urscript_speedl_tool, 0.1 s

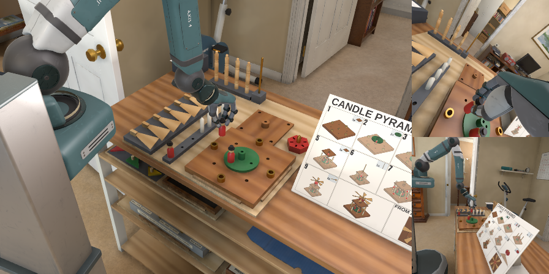R 44 698 934, 3 100 3, 81 -4 58, 9, tips 15 34 124, 24 57 126, 6 58 125. Base. Camera 843, 0 63 78, 100 1 0

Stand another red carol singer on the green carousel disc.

speedl(in_tool([-0.119, 0.116, 0.064, -0.03, 0.00, 0.22]), a=5)
rq_move(255)
set_thumb([0.000, 0.000, 0.000])
set_index([0.000, 0.000, 0.000])
set_middle([0.000, 0.000, 0.000])
set_base([0.000, 0.000, 0.00])
